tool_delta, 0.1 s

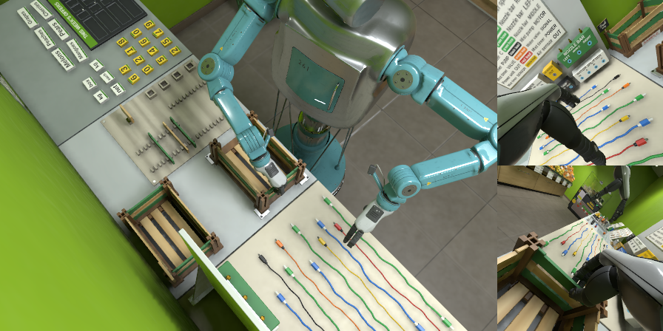R 96 1363 485, 3 100 -7, 66 -7 -75, 6, tips 15 35 124, 24 56 125, 7 56 126. L 334 1257 321, 0 100 0, 63 0 77, 96, tips 15 12 123, 21 -106 124, 4 -106 125. Base. Camera 1476, 0 92 38, 100 0 0

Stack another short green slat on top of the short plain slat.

R500500500500500500507t500496500i500505500m500505500 L500500500 B500500500
